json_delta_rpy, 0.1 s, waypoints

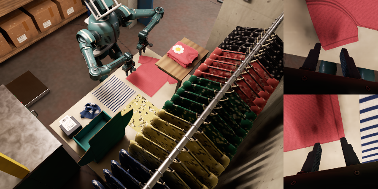R 378 -77 60, 2 0 -100, -1 -100 0, 40. L 310 176 74, 0 1 -100, 0 -100 -1, 40. Base. Camera 1178 -892 1501, -33 42 -84, 76 65 3

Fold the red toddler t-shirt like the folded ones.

{"right": {"position": {"x": 0.0, "y": 2.0, "z": -13.0}, "rotation": {"roll": 0.5, "pitch": 0.2, "yaw": -0.1}}, "left": {"position": {"x": -1.0, "y": -1.0, "z": -26.0}, "rotation": {"roll": -0.5, "pitch": 0.2, "yaw": 0.0}}, "base": {"forward": 0.1, "left": 0.0, "turn_left": 0.0}}
